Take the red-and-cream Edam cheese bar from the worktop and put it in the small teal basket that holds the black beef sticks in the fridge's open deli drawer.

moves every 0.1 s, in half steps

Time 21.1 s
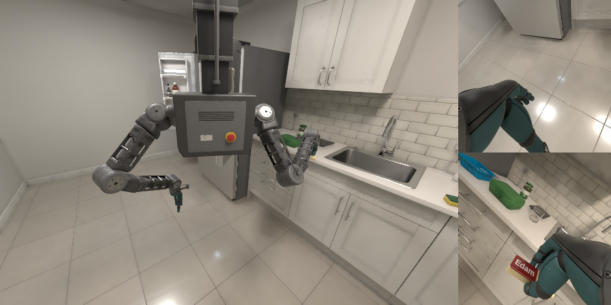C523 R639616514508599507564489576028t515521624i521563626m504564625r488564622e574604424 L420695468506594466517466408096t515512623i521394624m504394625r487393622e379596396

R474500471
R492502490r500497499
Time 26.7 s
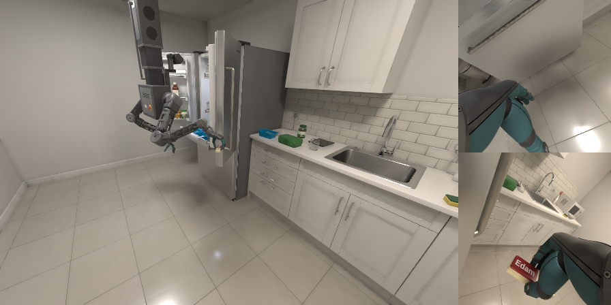C523 R483617540510599498599490489028t514521624i521564626m504564626r487565622e370604546 L329695698475594477432466436096t515512623i521394624m504394625r487393622e245596693

B507556470
B505549474
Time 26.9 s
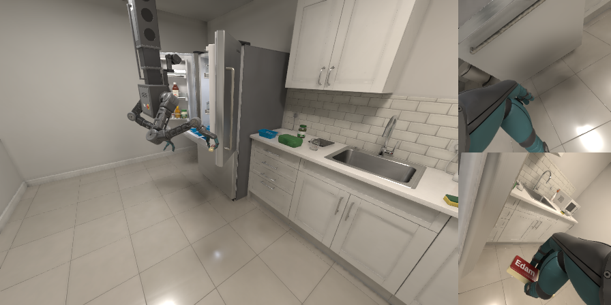C523 R468617545510599497598490483028t514521624i521564626m504564626r487565622e359604556 L323695712473594478428466440096t515512623i521394624m504394625r487393622e241596708

B503539480
B501527486
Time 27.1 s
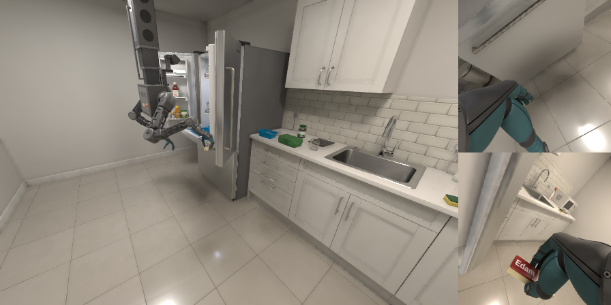C523 R462617547510599497598490481028t514521624i521564626m504564626r487565622e350604562 L321695717473594479427466441096t515512623i521394624m504394625r487393622e238596719

B500514492
B500507497
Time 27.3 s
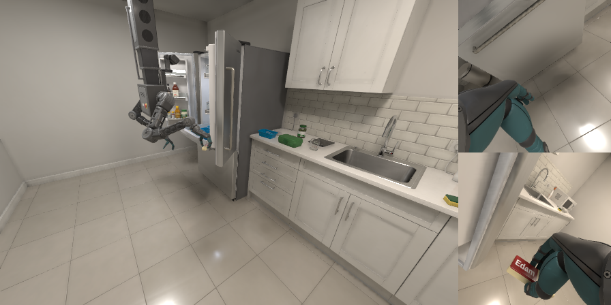C523 R458617548510599497597490479028t514521624i521564626m504564626r487565622e347604565 L319695720473594479426466442096t515512623i521394624m504394625r487393622e236596723

B501513499
B501527498
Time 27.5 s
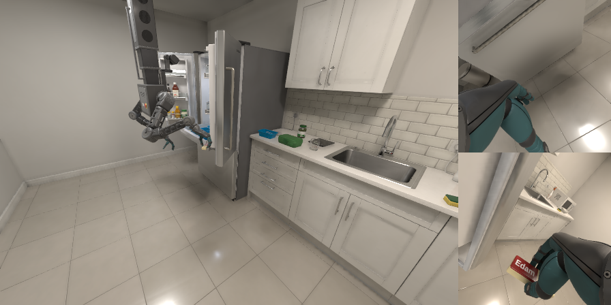C523 R457616550510599496597489479028t514521624i521564626m504564626r487565622e345604567 L319696721473594479426466443096t515512623i521394624m504394625r487393622e235596725

B501541496
B501552495
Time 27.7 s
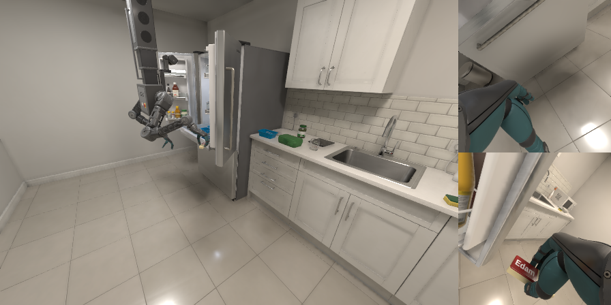C523 R450617557510599497597490478028t514521624i521564626m504564626r487565622e340604573 L312695730472594480425466443096t515512623i521394624m504394625r487393622e231596732

Rt501513498i500491497r500497499 B501558494
B501560493
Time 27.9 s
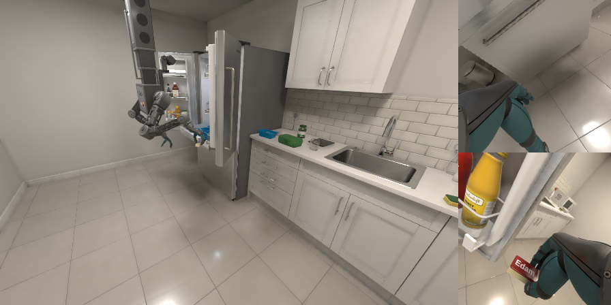C523 R441617567510599496597490478028t514521624i521563626m504564626r487564622e332604583 L305695741472594480425466444096t515512623i521394624m504394625r487393622e224596743

B501558494
B500552495
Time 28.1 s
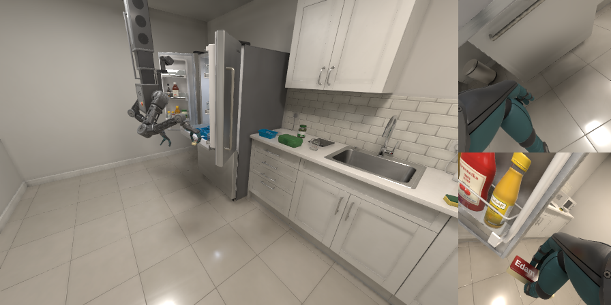C523 R432617576510599496597490477028t514521625i521563626m504564626r487564622e323604593 L298695751472594480424466444096t515512623i521394624m504394625r487393622e217596754

B500542495
B500530496
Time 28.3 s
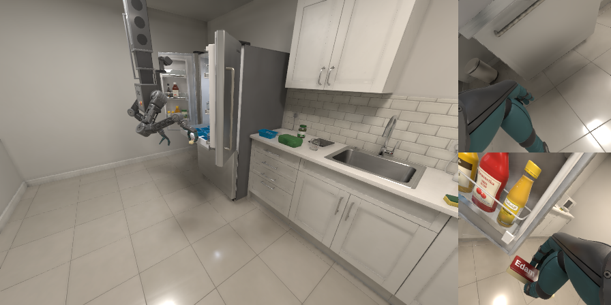C523 R427617581509599496597490476028t514521625i521563625m504564626r487564622e317604601 L294695757472594480424466445096t515512623i521394624m504394625r487393622e211596763

B500515499
B500508506
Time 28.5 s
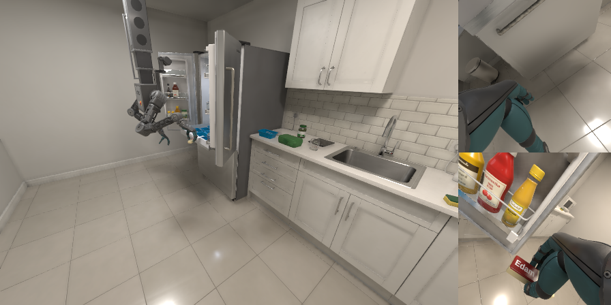C523 R425617584509599496597490476028t514521625i521563625m504564626r487564622e314604604 L292695761472594480424466445096t515512623i521394624m504394625r487393622e209595766

B499516521
B500531538
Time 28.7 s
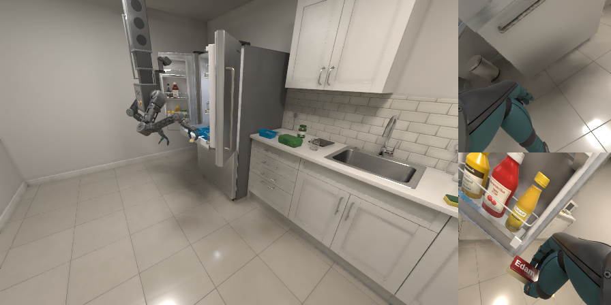C523 R427616591510599496597489480028t514521625i521563625m504564626r487564622e314604607 L288696761473594479426466442096t515512623i521394624m504394625r487393622e206596766

R492506509502500501500 B501543550
R497504508 B502545551
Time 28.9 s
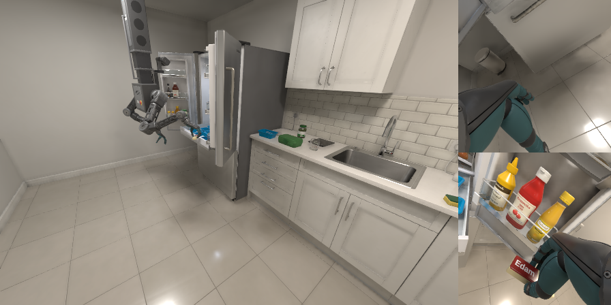C523 R429617612510600498599490488028t514521625i521563625m504564626r487564622e316604616 L276695771474594477431466436096t515512623i521394624m504394625r487393622e195596766

B503537541
B503521524
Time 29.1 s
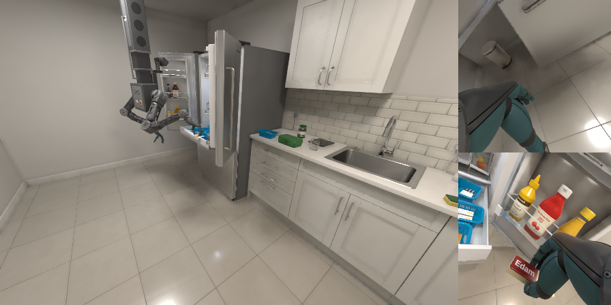C523 R429617626510600498599490493028t514521625i521563625m504564626r487564622e316604625 L267695776476594476435466432096t515512623i521394624m504394625r487393622e186595767

B501507511
B500503512
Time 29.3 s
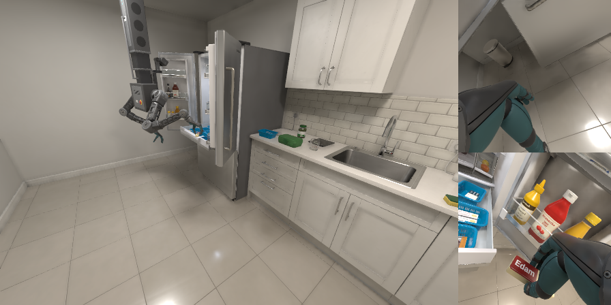C523 R430617628510599498599490494028t514521625i521563625m504564626r487564622e317604627 L267695776476594475436466432096t515512623i521394624m504394625r487393622e183595767

B502508524
B503515539
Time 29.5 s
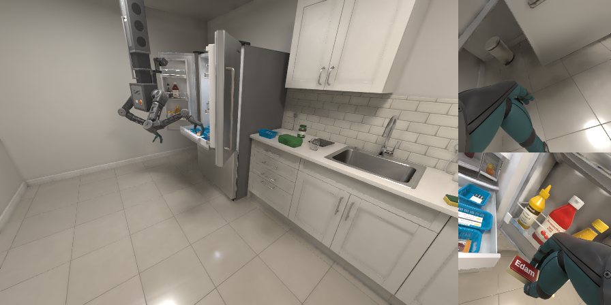C523 R432616636510599499599490499028t514521625i521563625m504564626r487564622e319604629 L263696777477594474439466429096t515512623i521394624m504394625r487393622e181596765

B504521552
B506524561
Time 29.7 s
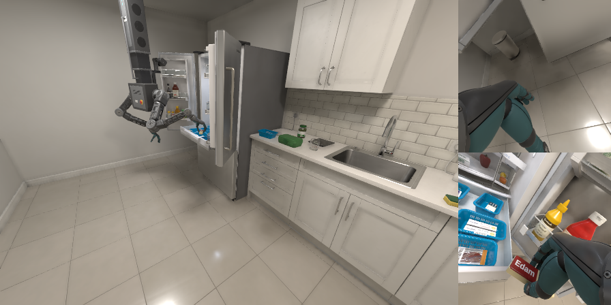C523 R435617653510600500599490507028t514521625i521563625m504564626r487564622e322604636 L254695779479594472445466424096t515512623i521394624m504394625r487393622e175596761

B508527568
B510528572
